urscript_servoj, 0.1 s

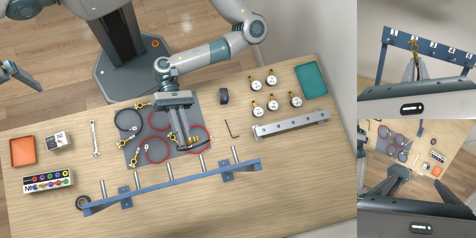R joints -3 129 33 117 -43 93 -139, 382 -358 1383, 0 0 -100, 0 -100 0, 128. L joints 62 22 -86 122 -34 -82 -71, 669 -32 1199, 96 -25 16, -29 -86 42, 13. Torso joints 803. Base. Camera 738 -94 2051, -16 9 -98, 50 86 0
servoj([-0.0517, 2.2512, 0.5833, 2.0414, -0.7450, 1.6283, -2.4176]) # right
rq_move(0) # right
servoj([1.0867, 0.3830, -1.5082, 2.1303, -0.6008, -1.4329, -1.2398]) # left
rq_move(229) # left
set_torso([0.803])
set_base([0.000, 0.000, 0.0000])

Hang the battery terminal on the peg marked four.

servoj([-0.0503, 2.2505, 0.5835, 2.0426, -0.7443, 1.6279, -2.4167]) # right
servoj([1.0769, 0.1951, -1.5264, 2.0484, -0.6236, -1.5207, -1.2944]) # left
rq_move(255) # left
set_base([0.000, 0.000, 0.0002])
